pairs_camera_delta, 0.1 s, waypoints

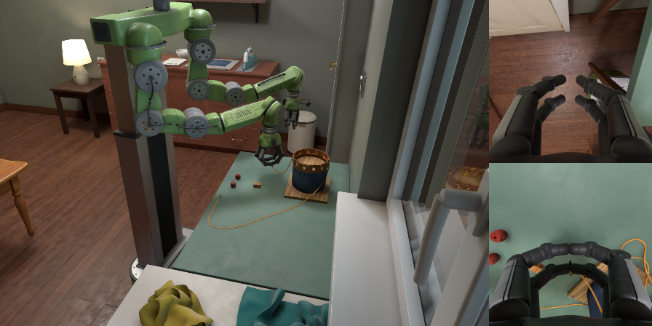R 108 4 1585, 3 88 47, 94 -18 30, 0, tips 18 -7 127, 18 4 126, -18 7 131, -18 -8 131. L 239 -194 1871, 0 87 49, -35 46 -82, 14, tips 19 15 146, 18 -15 147, -18 -16 146, -18 16 147. Base. Camera 1638, 0 -87 -49

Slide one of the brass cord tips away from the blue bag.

R: position x=-17 y=-25 z=+2 rotation rx=-1.5 ry=-11.8 rz=-7.4 thumb thumb_x=+0 thumb_y=+5 thumb_z=-3 index index_x=+0 index_y=-10 index_z=-6 middle middle_x=+0 middle_y=-17 middle_z=-12 ring ring_x=+0 ring_y=+18 ring_z=-12 | L: position x=+0 y=+0 z=+0 grip=+1 thumb thumb_x=+0 thumb_y=+0 thumb_z=+0 index index_x=+0 index_y=+0 index_z=+0 middle middle_x=+0 middle_y=+0 middle_z=+0 ring ring_x=+0 ring_y=+0 ring_z=+0 | base forward=+0 left=+0 turn_left=+0.0
